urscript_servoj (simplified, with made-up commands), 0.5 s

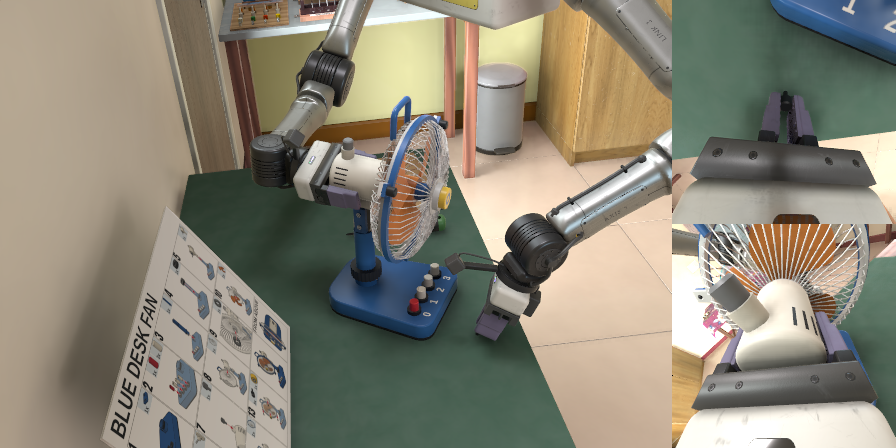R joints 38 -11 -42 56 103 -80 113, 446 216 238, -51 86 -7, 82 46 -34, 69. L joints -12 59 -20 99 58 -45 144, 360 435 23, 32 -21 -93, -76 -64 -11, 13. Torso joints 465. Base. Camera 983 1041 812, -42 -72 -55, -83 55 -9
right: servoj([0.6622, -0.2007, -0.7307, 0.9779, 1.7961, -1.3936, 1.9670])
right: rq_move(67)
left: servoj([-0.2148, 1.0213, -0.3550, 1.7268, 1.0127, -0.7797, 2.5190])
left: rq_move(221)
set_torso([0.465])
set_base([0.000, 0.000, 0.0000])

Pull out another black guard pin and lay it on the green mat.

right: servoj([0.6626, -0.2003, -0.7311, 0.9783, 1.7952, -1.3937, 1.9676])
right: rq_move(94)
left: servoj([-0.2143, 1.0201, -0.3546, 1.7248, 1.0148, -0.7788, 2.5153])
left: rq_move(180)
set_base([0.000, 0.000, 0.0004])
